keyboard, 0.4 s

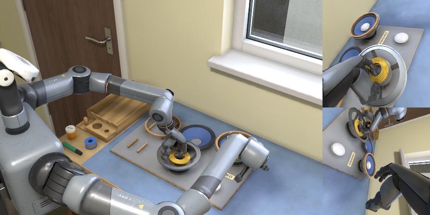R 301 1005 1044, 56 78 28, -39 -5 92, 67, tips 17 5 124, 27 88 125, 6 89 125, -13 40 66. L -2 1121 1193, -32 93 -19, -84 -37 -38, 7, tips 17 -29 107, 25 -60 108, 6 -44 70, -13 -41 62. Base. Camera 1193, -2 59 80, 100 4 0

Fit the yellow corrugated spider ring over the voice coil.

L> f4 x2
